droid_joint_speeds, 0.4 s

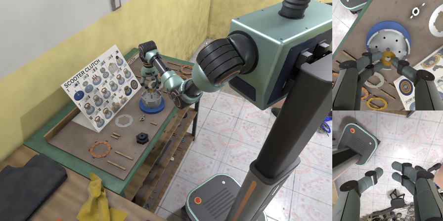R joints -21 20 136 20 -112 66, 286 -277 158, 1 0 -100, 64 -77 1, 16, tips 0 -17 146, 12 16 147, -12 16 147. L joints 29 -6 76 -5 -105 -109, 562 189 142, -1 -1 -100, 35 94 -1, 14, tips 0 15 145, 12 -17 146, -12 -15 147. Torso joints 891. Base. Camera -291 648 940, 59 -38 -71, -55 -83 -1

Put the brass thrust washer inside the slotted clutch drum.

[0.00, 0.00, 0.00, 0.00, 0.00, 0.00, 0.88, 0.000, 0.000, 0.000, 0.000, 0.000, 0.000, 0.000, 0.000, 0.000, -0.01, 0.01, -0.06, 0.01, 0.07, 0.00, 1.00, 0.000, 0.000, 0.000, 0.000, 0.000, 0.000, 0.000, 0.000, 0.000, 0.000, 0.000, 0.000, 0.000]
